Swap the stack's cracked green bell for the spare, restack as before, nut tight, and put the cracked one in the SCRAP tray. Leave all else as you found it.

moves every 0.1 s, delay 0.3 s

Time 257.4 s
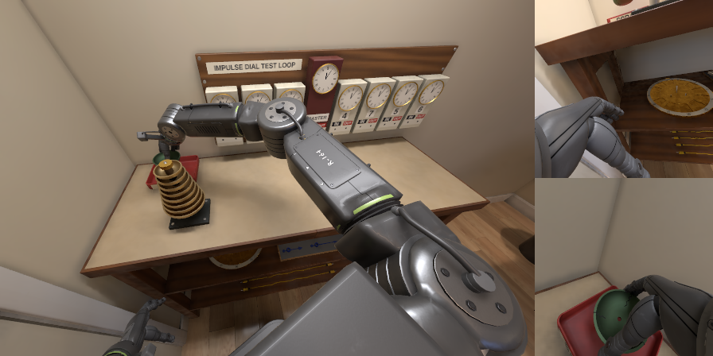C544 R415596371472595485447498585081t513490604i520585605m505582606r491536547l482535543e511545332 L434651269535590525560499420080t513510603i518411604m503411605r489410602l476412586e451620167 E467544

hold
hold
hold
hold
R503499500
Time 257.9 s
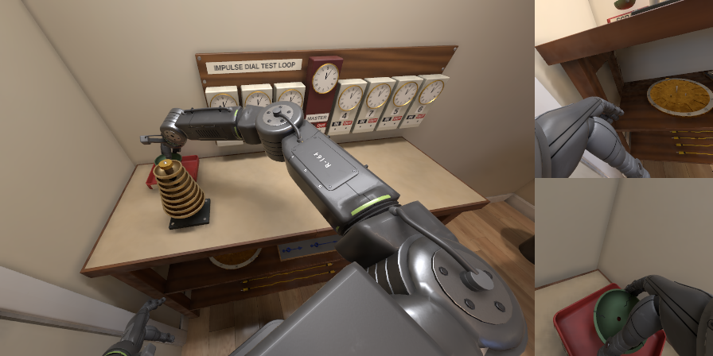C544 R415598372472595485447498585081t514490603i519585605m505582606r491536547l482535543e510546332 L434651269535590525560499420080t513510603i518411604m503411605r489410602l476412586e450620167 E467544

Rt500530503i499483502
hold
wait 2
R503506499
R504514500
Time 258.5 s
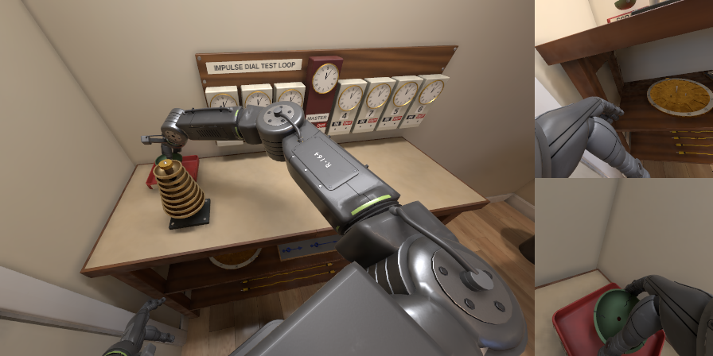C544 R416598372472595485447498585080t513490603i520585605m505582606r491536547l482535543e511546332 L434651269535590525560499420080t513510603i518411604m503411605r489410602l476412586e450620167 E467544

R504521500
R503523500
R502521499
R501517499
R501511499
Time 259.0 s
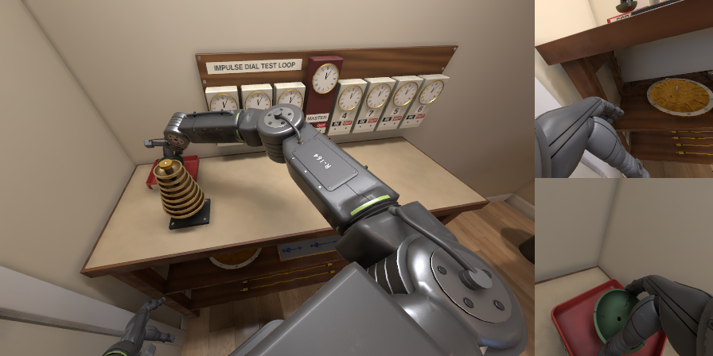C544 R416602372472595485447498585080t513490603i520585605m505582606r491536547l482535543e511548332 L434651269535590525560499420080t513510603i518411604m503411605r489410602l476412586e450620167 E467544

hold
hold
hold
hold
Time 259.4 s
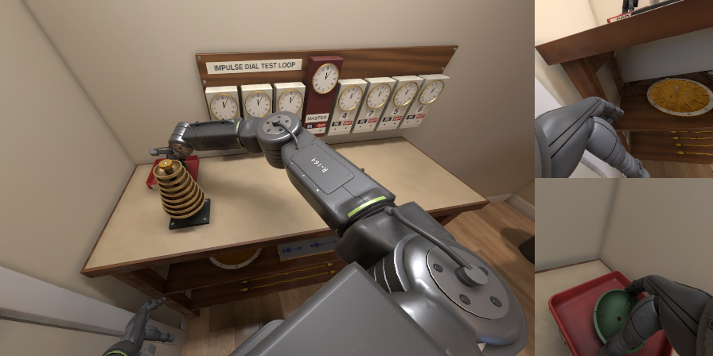C544 R416608372472595485447498585080t513490603i520585605m505582606r491536547l482535543e510552332 L434651269535590525560499420080t513510603i518411604m503411605r489410602l476412586e450620167 E467544

Rt501505502i500503500m500507500r500497501l501498502
Rt500487494i501511496m501512498
Rt500483492i502511495m501512498r500497501
Rt499483491i501505498m501512497r500498501l501499501
R501500499t500495498i499505498m499507499
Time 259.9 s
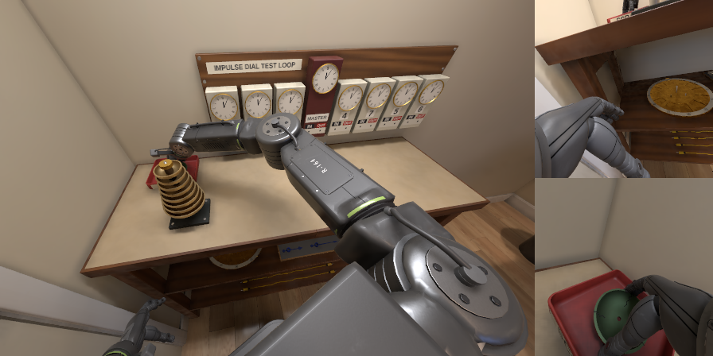C544 R416609372472595485447498585081t513490604i520587605m505583606r491536547l482534544e510552332 L434651269535590525560499420080t513510603i518411604m503411605r489410602l476412586e450620167 E467544

Rt500503502i499505498
Rt500509505i499503499m498502501
Rt500504502i499501500
Rt501501501m499500500
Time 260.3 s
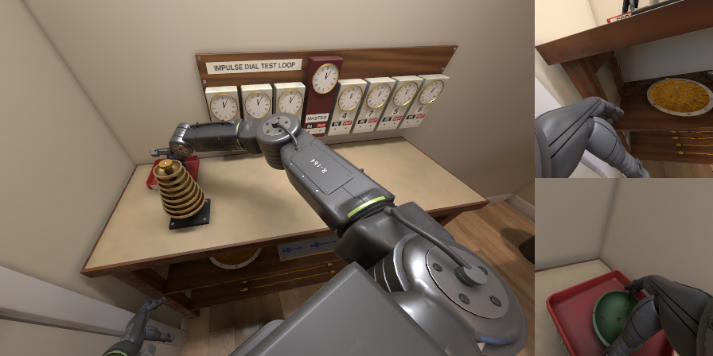C544 R416609372472595485447498585081t512476597i521595602m506598603r492532549l482532545e510552332 L434651269535590525560499420080t513510603i518411604m503411605r489410602l476412586e450620167 E467544

hold
Rm499499499
Rm498499499
Rm498500499
Rm499501500
R501497499m500503501
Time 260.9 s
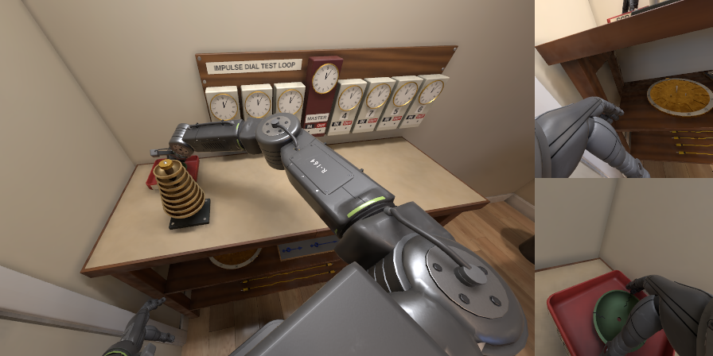C544 R416609372472595485447498585081t514482600i519597601m503598603r492532549l482532545e510552332 L434651269535590525560499420080t513510603i518411604m503411605r489410602l476412586e450620167 E467544

R501484499
R501469500m501503501e501482500
R501454499m501500500
R502446498
R504441496i499500500m500498499
R506439493
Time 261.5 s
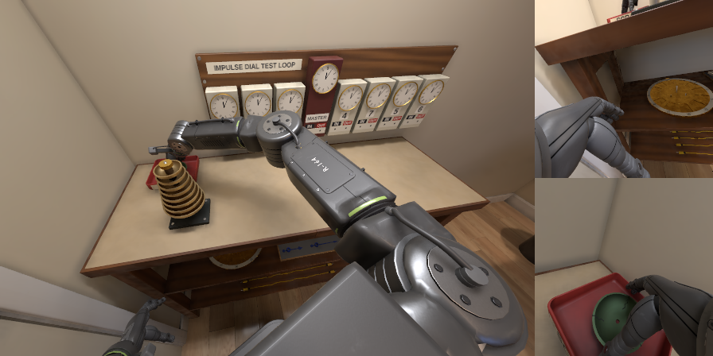C544 R416605372472595486447497585081t514482600i519597601m503601604r492532549l482532545e511550332 L434651269535590525560499420080t513510603i518411604m503411605r489410602l476412586e450620167 E467544

R509438486
R512437480e517462498
R516437476
R518437473
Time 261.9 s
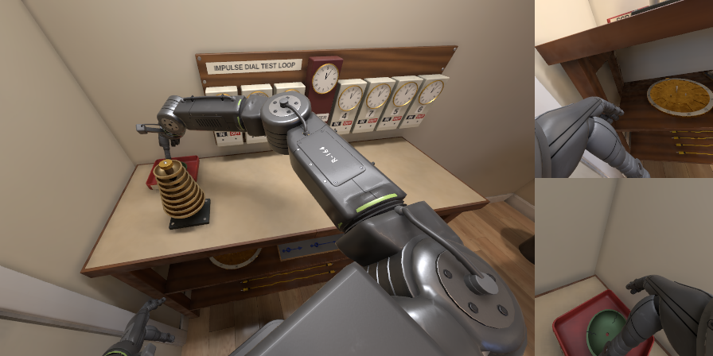C544 R417588372472595486447497585081t514482600i519598600m504600603r492532549l482532545e513541332 L434651269535590525560499420080t513510603i518411604m503411605r489410602l476412586e450620167 E467544

R519438472
R519439471
R517444473
R515451476e513474491
